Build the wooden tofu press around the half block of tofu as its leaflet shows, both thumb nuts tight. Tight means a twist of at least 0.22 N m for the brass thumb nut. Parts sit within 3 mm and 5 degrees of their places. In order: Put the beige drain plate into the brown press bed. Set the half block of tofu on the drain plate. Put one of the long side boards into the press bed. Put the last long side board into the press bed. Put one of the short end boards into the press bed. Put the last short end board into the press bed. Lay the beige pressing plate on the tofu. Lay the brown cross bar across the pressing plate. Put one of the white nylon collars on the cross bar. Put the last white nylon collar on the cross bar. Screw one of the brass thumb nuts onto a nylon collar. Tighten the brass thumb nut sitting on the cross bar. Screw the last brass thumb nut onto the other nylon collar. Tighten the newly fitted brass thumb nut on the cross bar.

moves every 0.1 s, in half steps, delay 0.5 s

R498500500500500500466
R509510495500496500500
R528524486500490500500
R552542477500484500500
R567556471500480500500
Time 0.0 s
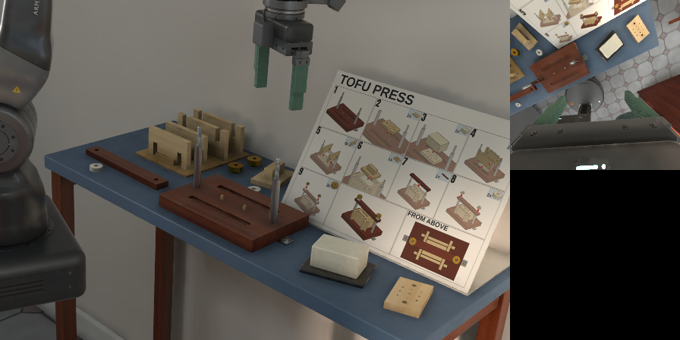C523 R515600567500600500545500411110e427515567

R575562468500476500500
R577564466500474498500
R575566466500476498500
R573566466498476498500
R573566466498476498500
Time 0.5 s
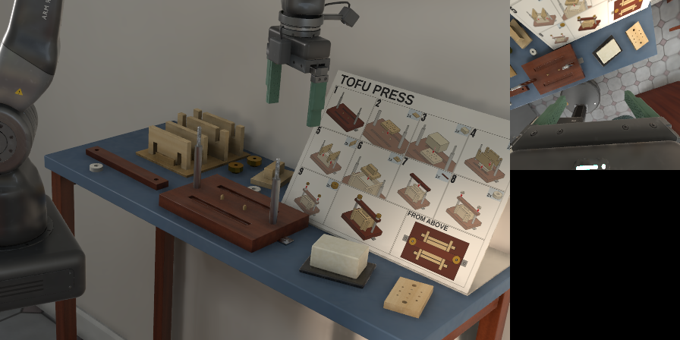C523 R523608563499600500553500415110e434517567

R573568468500476498500
R571570467500478498500
R569572469500478498500
R567574471500478498500
R565578471498480498500
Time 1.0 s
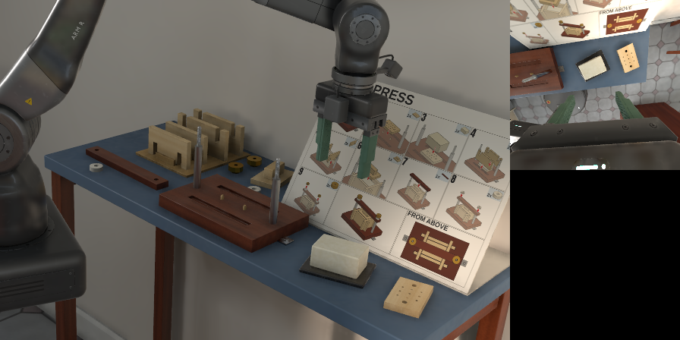C523 R545626553499600500572501430076e459528566

R556580475498482498500
R547582480500484498500
R532570486500488498500
R515554492
R504534499
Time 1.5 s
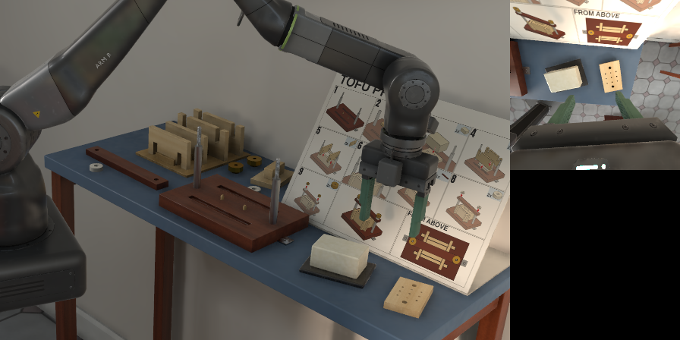C523 R565647544499600500585501447076e481546562

R500524502
R498514502
R498508502
hold
hold
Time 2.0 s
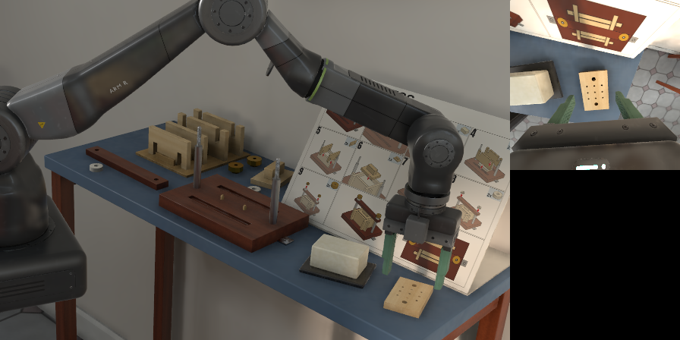C523 R574666539499600500590501456076e495563559

hold
hold
hold
R494496501
hold
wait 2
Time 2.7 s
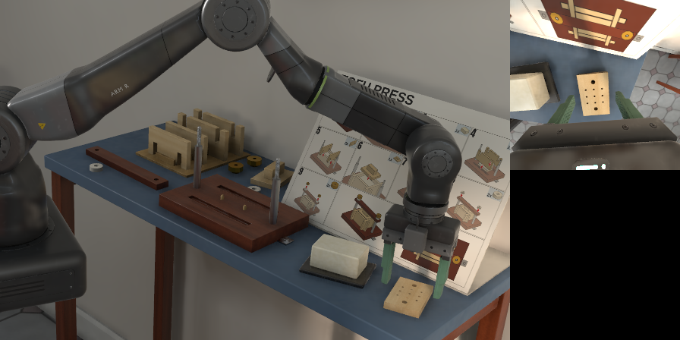C523 R575669540500600500590500456076e496565559

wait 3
R498508500500498500500
R498518500
R498520500
R498516500
R496508499
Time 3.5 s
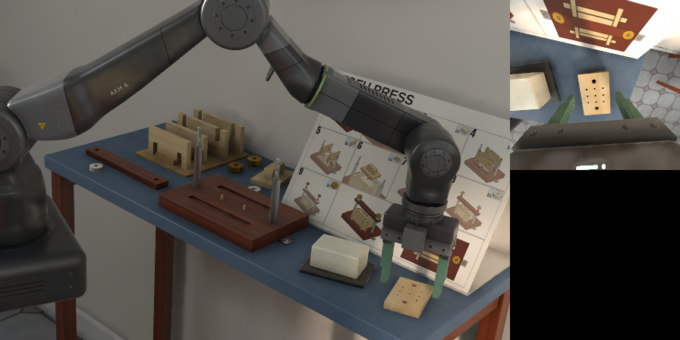C523 R574669540500600500590500456076e496565559

hold
hold
R498498502500500500460
R498498502500500500460
R498498502500500500460
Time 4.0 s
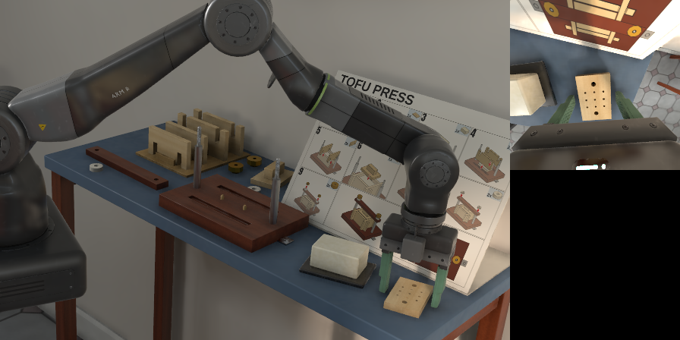C523 R574674539500600500590500457076e497567559

R498498500500500500460
R498498500500500498490
R498498502500500498490
R498498502500500500490
hold
hold
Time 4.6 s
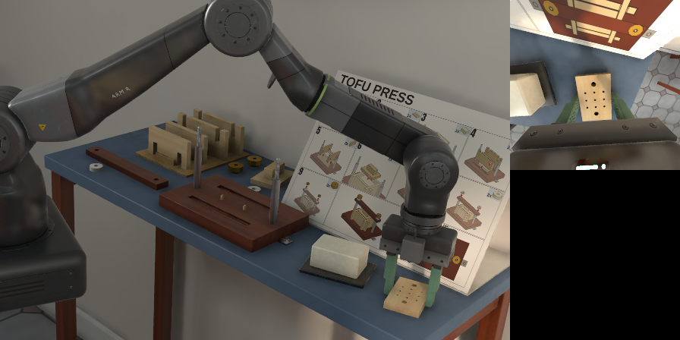C523 R574674540500600500590500457057e497567559

hold
hold
R496472501
R496444501500498500500
R491420505500496500500
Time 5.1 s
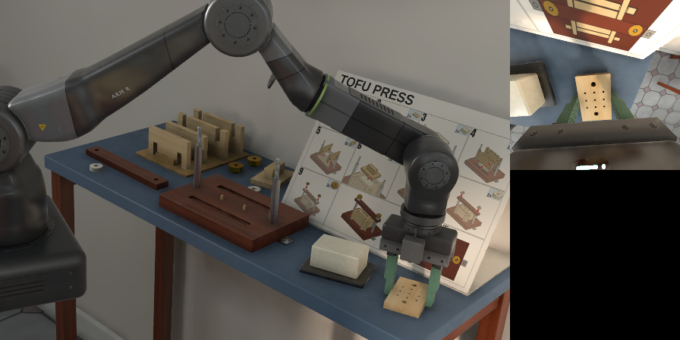C523 R574674540500600500590500457057e497567559

R486408510500494500500
R479400519500492500500
R470402526500488500500
R459410535500482500500
R450418542500476500500
R443430551500472500500
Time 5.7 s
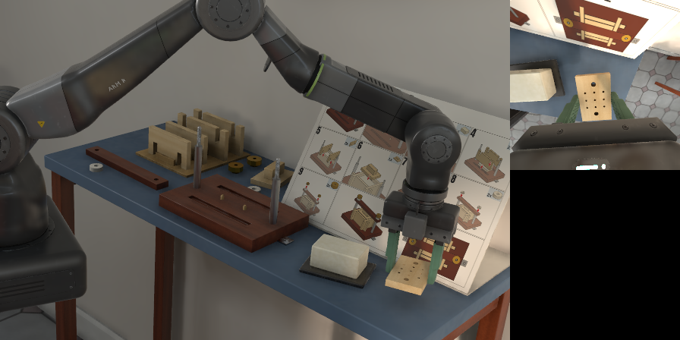C523 R573661540500600500591500459057e494561559

R436442558500470502500
R429456563500466502500
R427468565500466500500
R427478565500466500500
R427484565500464502500
